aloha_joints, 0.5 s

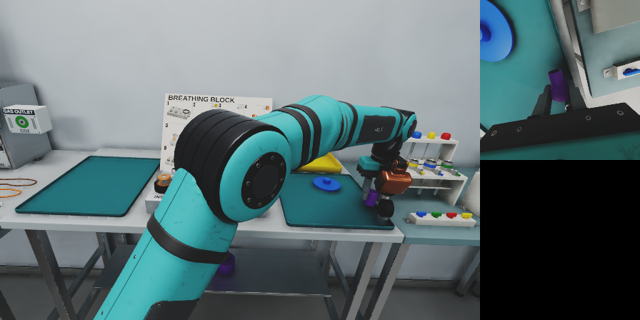R joints 68 31 67 0 82 136, 401 -829 47, 0 0 -100, -40 -92 0, 31. Camera -76 -241 436, 86 -29 -41, -30 -95 4
[1.181, 0.536, 1.175, -0.001, 1.427, 2.368, 0.28]

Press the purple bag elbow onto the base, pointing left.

[1.137, 0.479, 1.034, -0.003, 1.625, 2.279, 0.00]
